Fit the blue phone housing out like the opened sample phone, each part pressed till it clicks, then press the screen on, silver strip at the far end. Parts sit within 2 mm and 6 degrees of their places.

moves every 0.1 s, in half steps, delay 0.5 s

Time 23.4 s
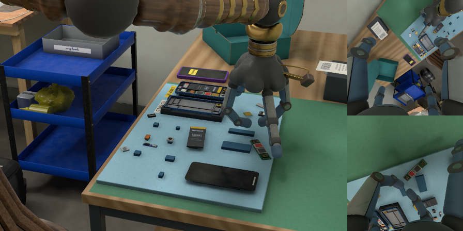C528 R548646509500600500402500482015t500483663i646500658m500517663r354500658e471554441 L559546575500600500477500403195t500610679i610500679m500390679r390500679e469502527

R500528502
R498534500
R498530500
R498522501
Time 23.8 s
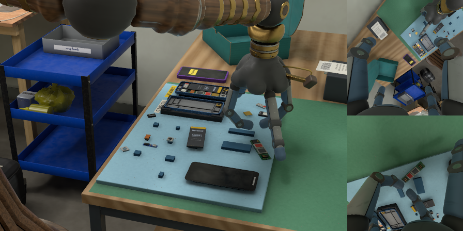C528 R548646508500600501402500482015t500483663i645500658m500517663r354500658e471555440 L559546575500600500477500403195t500610679i610500679m500390679r390500679e469502527

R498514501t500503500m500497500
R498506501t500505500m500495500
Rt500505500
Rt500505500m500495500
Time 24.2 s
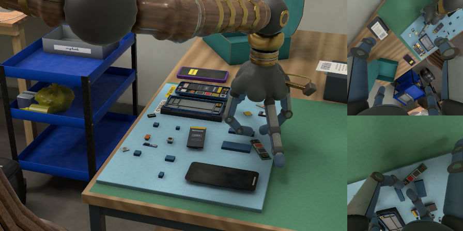C528 R549653507500600500402500482015t500483663i645500658m500517663r354500658e471559441 L559546575500600500477500403195t500610679i610500679m500390679r390500679e469502527

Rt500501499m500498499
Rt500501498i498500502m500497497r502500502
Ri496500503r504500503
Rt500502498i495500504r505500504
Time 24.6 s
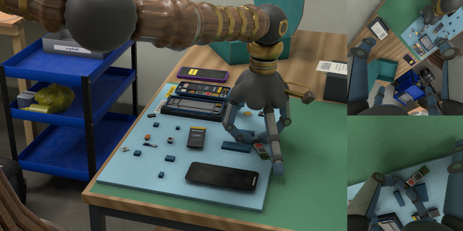C528 R549656508500600500402500482009t500486663i645500658m500514663r354500658e471560442 L559546575500600500477500403195t500610679i610500679m500390679r390500679e469502527

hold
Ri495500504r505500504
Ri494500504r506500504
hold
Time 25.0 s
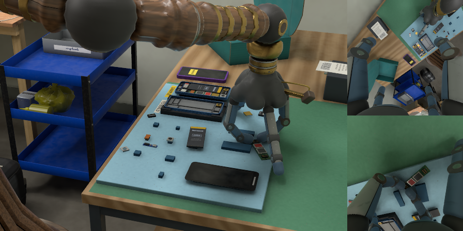C528 R549655508500600500402500482008t500486663i645500659m500514664r355500659e471560442 L559546575500600500477500403195t500610679i610500679m500390679r390500679e469502527

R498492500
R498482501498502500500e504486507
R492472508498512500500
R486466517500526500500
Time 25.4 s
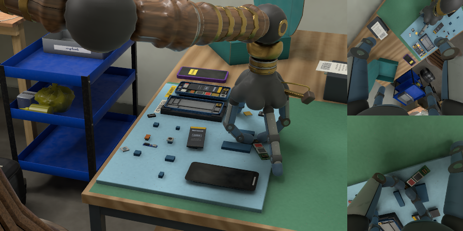C528 R549655508500600500402500482008t500486663i638500664m500514663r362500664e471560442 L559546575500600500477500403195t500610679i610500679m500390679r390500679e469502527

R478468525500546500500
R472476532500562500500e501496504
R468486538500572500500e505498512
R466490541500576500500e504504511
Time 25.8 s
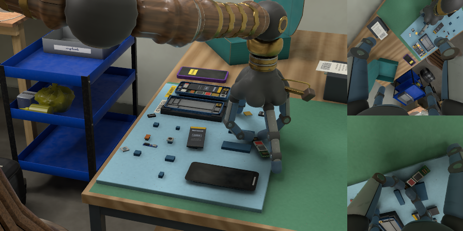C528 R548652508500600500401500486008t500486663i635500666m500514663r365500666e471557442 L559546575500600500477500403195t500610679i610500679m500390679r390500679e469502527

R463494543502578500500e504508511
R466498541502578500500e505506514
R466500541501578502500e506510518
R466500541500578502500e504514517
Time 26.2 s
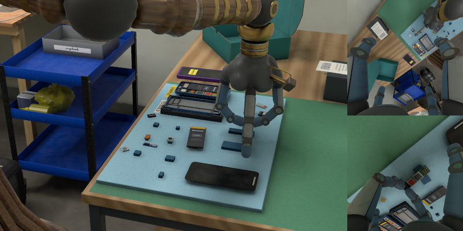C528 R543647515501600500405501530008t500486663i635500666m500514663r365500666e471555441 L559546575500600500477500403195t500610679i610500679m500390679r390500679e469502527

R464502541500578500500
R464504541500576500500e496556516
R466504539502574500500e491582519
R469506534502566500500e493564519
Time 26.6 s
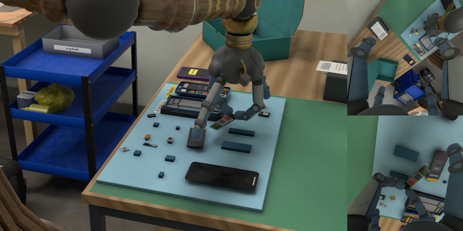C528 R535647524500600500439500579008t500486663i635500666m500514663r365500666e472556443 L559546575500600500477500403195t500610679i610500679m500390679r390500679e469502527

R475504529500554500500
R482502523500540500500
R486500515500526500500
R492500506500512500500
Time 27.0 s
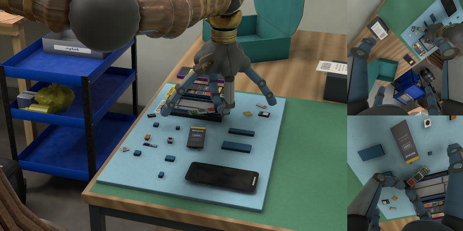C528 R528647533501600500494500600008t500486663i635500666m500514663r365500666e471566446 L559546576500600500477500403195t500610679i610500679m500390679r390500679e469502527

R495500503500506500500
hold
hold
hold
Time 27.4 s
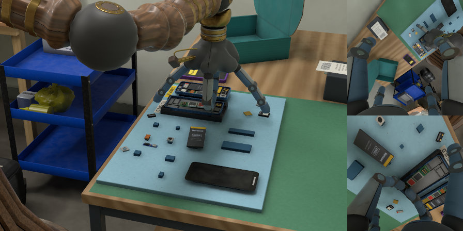C528 R524648538501600500526500596008t500486663i635500666m500514663r365500666e471571448 L559546576500600500477500403195t500610679i610500679m500390679r390500679e469502527

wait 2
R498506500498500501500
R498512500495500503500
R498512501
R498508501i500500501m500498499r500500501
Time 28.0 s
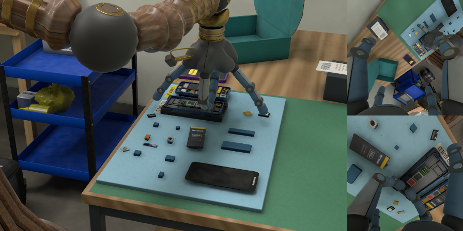C528 R524649538501600500529500596008t500486663i635500666m500514663r365500666e471572448 L559546575500600500477500403195t500610679i610500679m500390679r390500679e469502527

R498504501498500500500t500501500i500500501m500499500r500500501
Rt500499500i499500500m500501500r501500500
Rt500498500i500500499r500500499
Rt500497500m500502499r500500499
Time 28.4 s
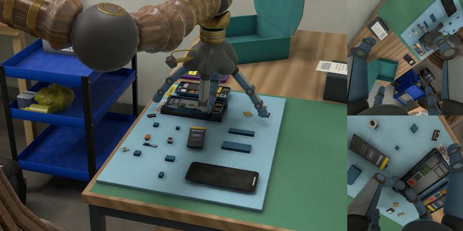C528 R524650538499600498529502596008t500486663i635500666m500514663r365500666e471572450 L559546575500600500477500403195t500610679i610500679m500390679r390500679e469502527

Rt500496501i501500499m500503500
hold
Rt500497501
Rt500497501
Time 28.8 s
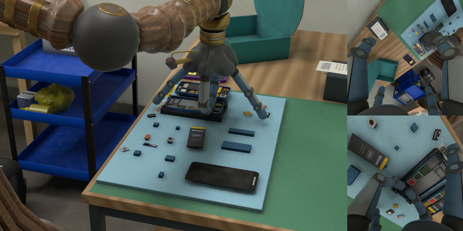C528 R524651538499600497529503596009t500487663i634500667m500515663r366500667e471572451 L559546575500600500477500403195t500610679i610500679m500390679r390500679e469502527

hold
hold
hold
R498494500t500495501i504500498m500504500r496500497
R496490499i506500496m500503500r493500495
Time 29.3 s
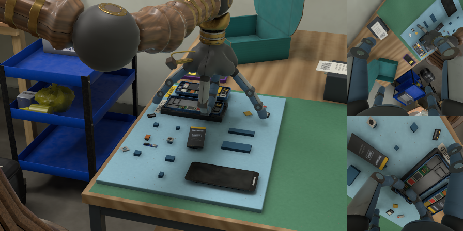C528 R524651538499600497529503596016t500482663i635500666m500518663r365500666e471572451 L559546576500600500477500403195t500610679i610500679m500390679r390500679e469502527

R488490497502500500500t500496500i508500494m500504500r493500495
R479496495t500499499i506500495r494500495
R465498492502500499500i505500496r495500496e491504477
R457498490i503500497r496500497e488504471
R463498491502500499500t500501500e489506477
R472500495502500500500
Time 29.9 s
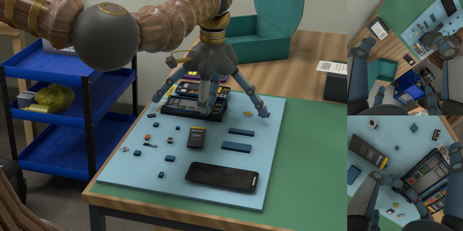C528 R523650538499600498529503596023t500478664i639500663m500520663r361500663e471572450 L559546576500600500477500403195t500610679i610500679m500390679r390500679e469502527

R486506499i505500496
R496514501t500498500i505500496m500503500
R500520502t500496500m500505500
R499524504t500498500m500503500
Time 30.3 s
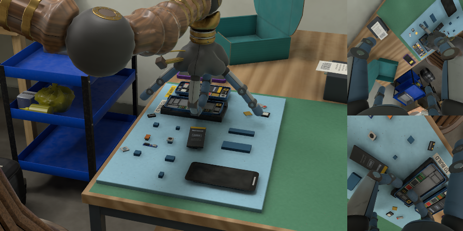C528 R516650536500600499529501596025t500477663i645500659m500522663r355500658e468573444 L559546575500600500477500403195t500610679i610500679m500390679r390500679e469502527

R498530501t500496500m499508503
R498532501m499510507
R499530498m500513510
Rm500516514
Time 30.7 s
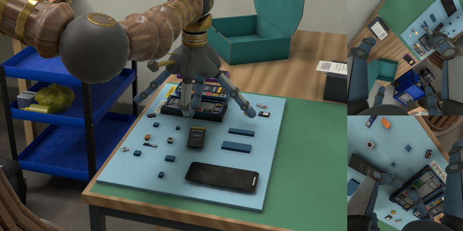C528 R514652536500600500529500596025t500477663i645500659m500521662r354500658e468575443 L559546575500600500477500403195t500610679i610500679m500390679r390500679e469502527

R497522495m500518516
Rm499520518
Rm499522519
R497514497m499524520
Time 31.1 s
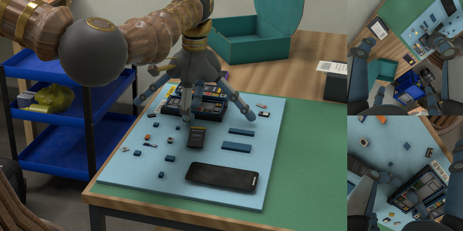C528 R514655538501600501529499596026t500473663i646500658m500518652r354500658e467577444 L558546576500600500477500403195t500610679i610500679m500390679r390500679e470502527

R496500499m499527522
R493486494t500505500m499511513e506486501
R487476485t500511500m500499506e501482488
R481472469t500508500m500495500e492484471
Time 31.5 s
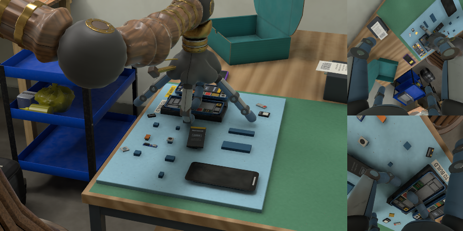C528 R514655537501600502529498596028t500472663i646500658m501519652r354500658e467577443 L558546575500600500477500403195t500610679i610500679m500390679r390500679e470503527

R473470448t500505500m500490497e482484453
R465474432m500495498
R459482420t500504498i499500501m500493496r502500501
R461490421t500502500i500500499m500498499r500500499
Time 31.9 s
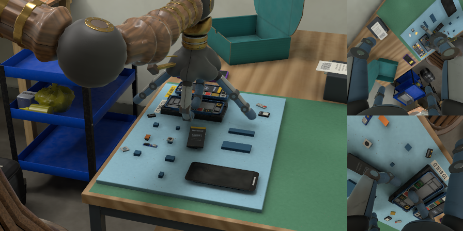C528 R513651535501600501529499596034t500475663i646500658m500528665r354500658e467574441 L559547575500600500477500403195t500610679i610500679m500390679r390500679e469503527

R467496432t500503498i499500500m500495497r501500500e460498441
R475498449t500505496i496500503m500491494r504500503e469494456
R482498465t500501500i503500497m500500501r499500499
R486500480t500498502i503500497m500502503r499500500
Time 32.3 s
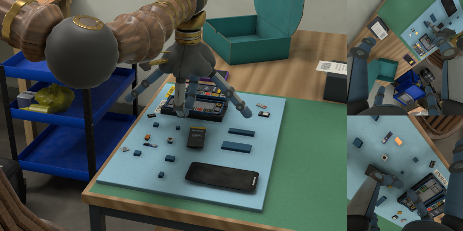C528 R507646523501600500529500596019t500482663i646500658m500520663r354500658e460572427 L559546576500600500477500403195t500610679i610500679m500390679r390500679e469502527

R492500490i507500494
Rr498500499
hold
R500498502i505500496
